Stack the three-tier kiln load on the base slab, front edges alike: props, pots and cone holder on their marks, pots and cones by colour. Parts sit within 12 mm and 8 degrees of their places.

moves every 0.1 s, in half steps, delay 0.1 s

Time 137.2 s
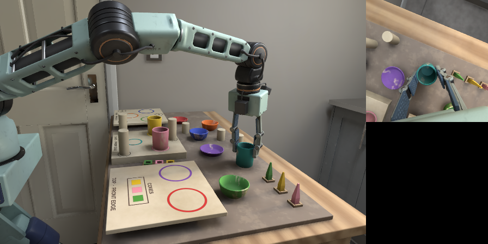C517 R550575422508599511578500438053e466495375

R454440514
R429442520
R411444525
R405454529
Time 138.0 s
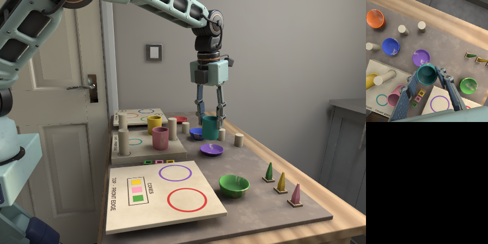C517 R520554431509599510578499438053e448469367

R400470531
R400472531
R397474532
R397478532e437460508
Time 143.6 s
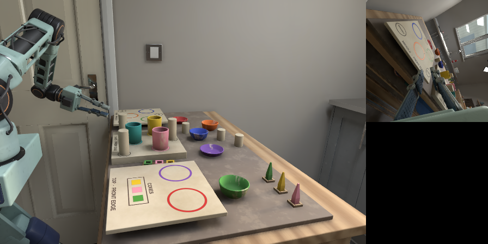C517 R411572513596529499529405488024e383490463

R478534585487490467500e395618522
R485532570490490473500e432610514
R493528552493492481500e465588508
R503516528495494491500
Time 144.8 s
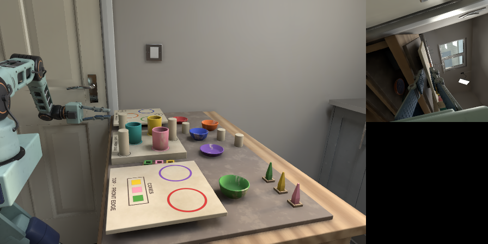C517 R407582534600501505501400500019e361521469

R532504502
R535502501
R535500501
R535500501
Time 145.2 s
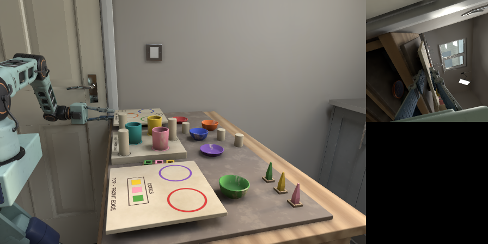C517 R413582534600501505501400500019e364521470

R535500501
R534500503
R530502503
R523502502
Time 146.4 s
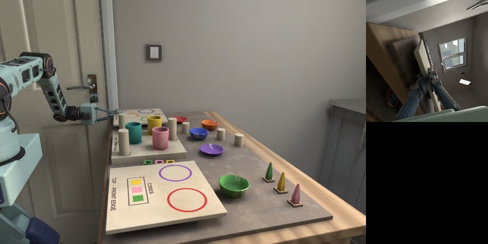C517 R424583534600501504501400500010e369519471

hold
R499490502500498496500
R499482502499498493500
R501468498498500490500
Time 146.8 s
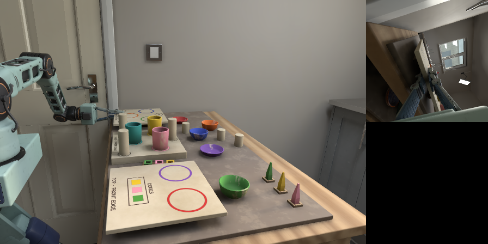C517 R424582535600500504500400500010e369519471

R503456488500500491500
R508438468
R514428451499502488500
R518426438e513420477
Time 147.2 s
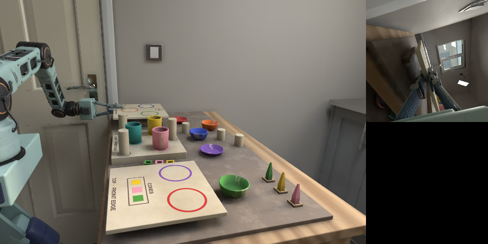C517 R425573531600499506499400500010e369510469

R519430431
R519432427
R518434424
R519436425
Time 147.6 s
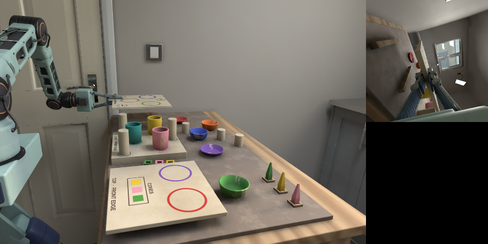C517 R429559516600498505498400500010e372491463

R519436425
R519436425
R519436425
R520438423
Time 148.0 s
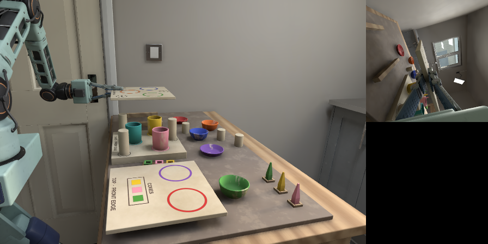C517 R433546500600498505498400500010e374474452

R518440423
R519444421
R520452419
R522464415
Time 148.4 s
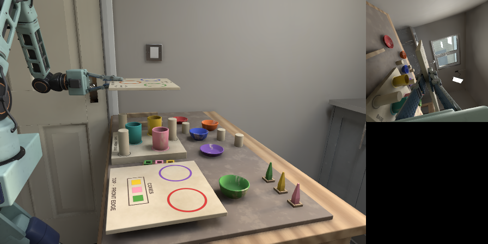C517 R437534483600498505498400500010e377460438

R521478413
R520504419
R517528431
R513556449
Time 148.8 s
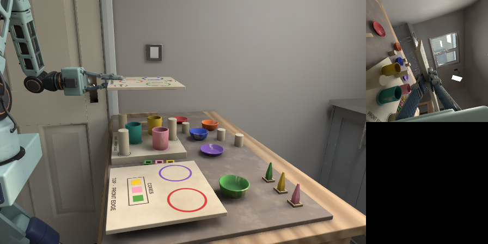C517 R442533465600498505498400500010e379453428

R509576462
R505584476
R502576486
R502556492
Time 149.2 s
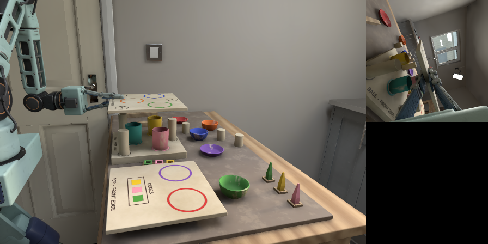C517 R444549458600497504497400500010e378462441

R502536496
R501518498
hold
hold
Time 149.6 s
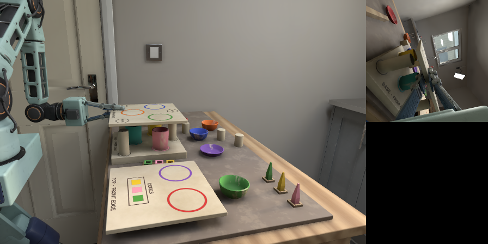C517 R444557458600498504498400500010e378470449

hold
hold
R501506498498498490500
R501516498499498488500
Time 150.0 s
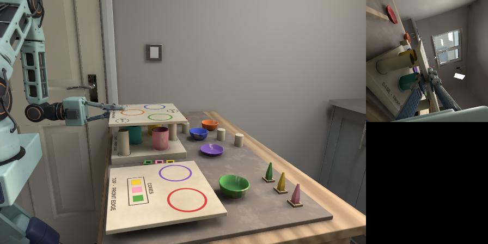C517 R444557458600498504498400500010e378470449

R501516498498498490500
R499510497
R499506497
R500506500501500498514
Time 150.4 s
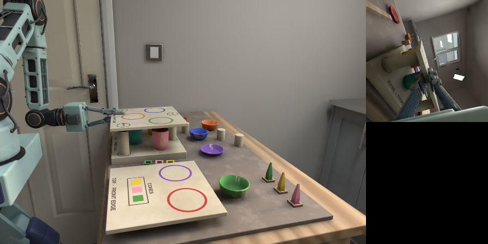C517 R444561457600496506496400501010e377475454

hold
hold
hold
hold
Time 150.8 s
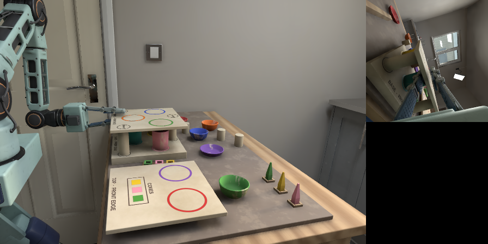C517 R444561457600496506496400500024e377476454

hold
hold
hold
R498502499
R497502501
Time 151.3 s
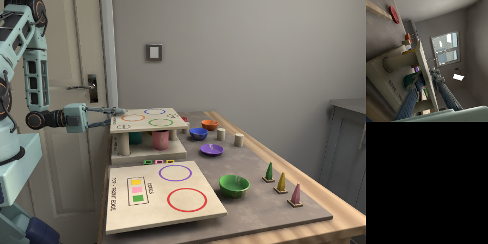C517 R444562457600495506495400500024e377477455

R499502502
hold
hold
hold
R474500499
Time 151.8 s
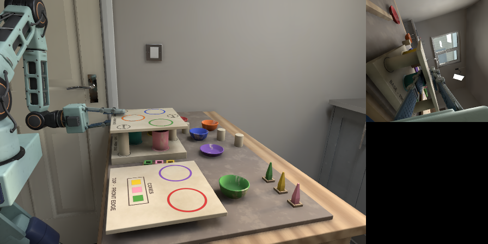C517 R444562457600495506495400500024e377477455

R446498497
R431496497498502499500
R435490492497504501508
R458464485494512508500
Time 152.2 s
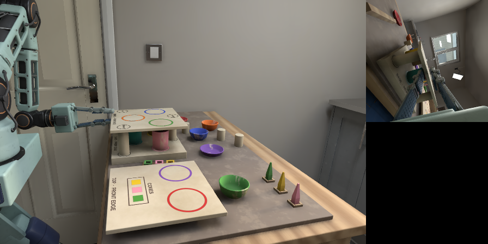C517 R432561457600495505495400501024e372477454

R486434474491520514515
R514420465489526519500
R533424462490526522506
R553442461493526525500
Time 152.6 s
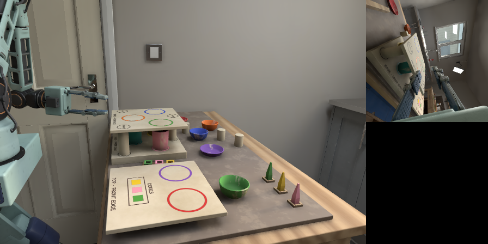C517 R431548451599507490508401508041e375461439

R569462457497524530506
R580478456502522529500
R578486459503518528500
R551494475501510516500
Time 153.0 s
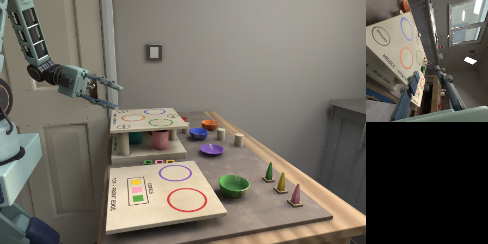C517 R446540441592528473531405506050e385447415

R518498491500504504500e514496484
R499500502e513502500
R515500496500502504504e514498489
R553502476503510517500
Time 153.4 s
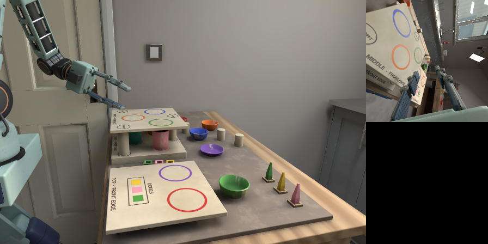C517 R451540439589533470536407504051e388445409

R585504460507516528508
R598506455510518531500
R598508455512518532512
R600510456512518530500
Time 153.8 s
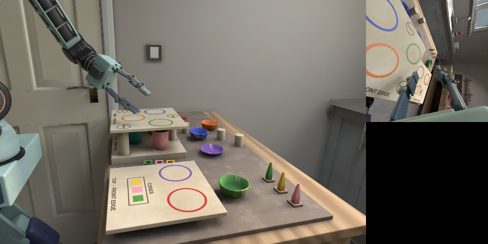C517 R469541431576552462554416494061e391443400

R601512454512516530504
R597516453514514531500
R595518452515514529504
R593522451518516528500
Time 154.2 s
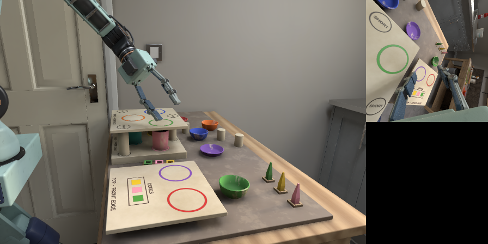C517 R490544421556572459571432478068e398443398

R592526448520516529505
R590528445520512527500
R585532440520510527505
R578540437523510526500
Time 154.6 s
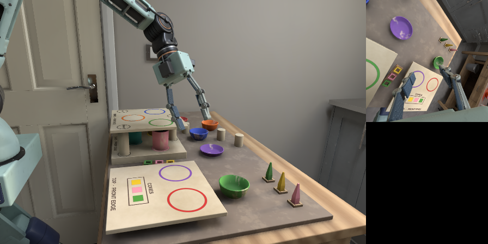C517 R510550409534588465580454462077e412447400

R570548435526508525506
R563554430527504523500e590544449
R555560429527500522506
R549562428527500522500
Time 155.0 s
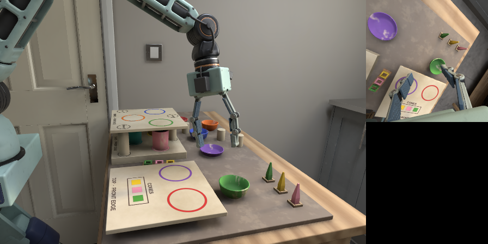C517 R524561395513597482584479451088e433456394

R544562434526500519500
R534552452520500514500
R519536469512500508500
R508518488
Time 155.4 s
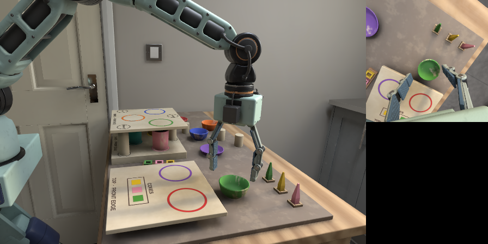C517 R533573382500600499586500448092e450469381

R501506498500500500503
R499500502500500500500
R500500500
hold
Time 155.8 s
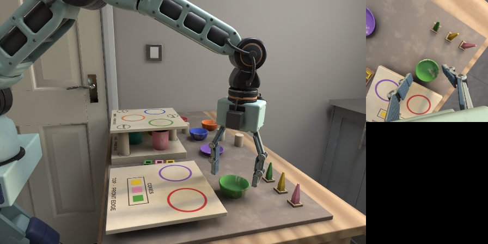C517 R533574381499600500586501448092e452472379

R500498500500500500503
R500500500500500500503
hold
hold
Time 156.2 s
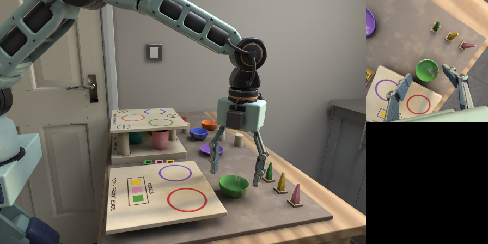C517 R533574381499600500586501448095e452472379

hold
R500516500
R502532501
R502534501
R500522500498500499500
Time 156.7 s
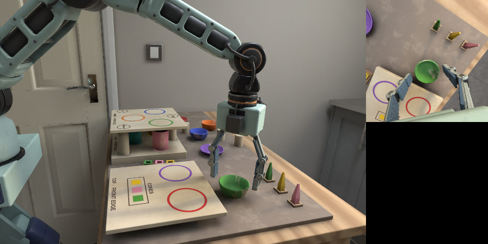C517 R533578381499600500586501448095e453473379

R500510500
hold
hold
R498500499500500500476
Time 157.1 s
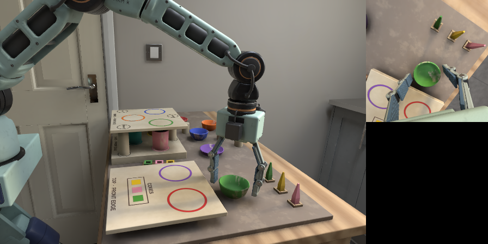C517 R533581381499600500586501448095e454474380

hold
hold
hold
hold
